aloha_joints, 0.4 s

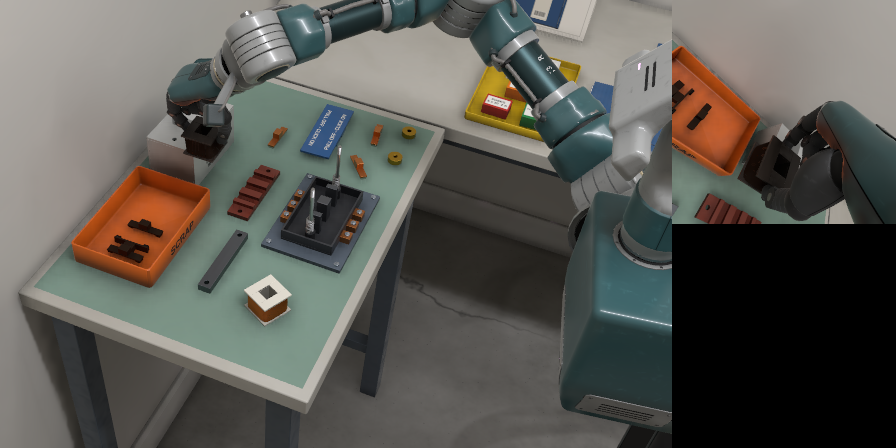R joints 121 37 -112 88 76 -78 56, 642 -185 172, -4 -23 -97, 99 -16 0, 25, tips 15 18 124, 15 73 125, 6 45 63, -10 43 56, -22 41 51. Torso joints 526. Base. Camera 294 740 977, 11 -70 -71, -97 -22 7
[2.112, 0.644, -1.953, 1.544, 1.328, -1.369, 0.973, 0.26, 0.015, 0.018, 0.124, 0.015, 0.073, 0.125, 0.006, 0.045, 0.063, -0.010, 0.043, 0.056, -0.022, 0.041, 0.051, 0.526, 0.000, 0.000, 0.000]

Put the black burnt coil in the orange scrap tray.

[1.939, 0.507, -1.980, 1.300, 1.266, -1.222, 0.939, 0.10, 0.016, 0.040, 0.120, 0.017, 0.052, 0.120, 0.006, 0.045, 0.063, -0.011, 0.043, 0.056, -0.021, 0.041, 0.052, 0.526, 0.000, 0.000, 0.000]
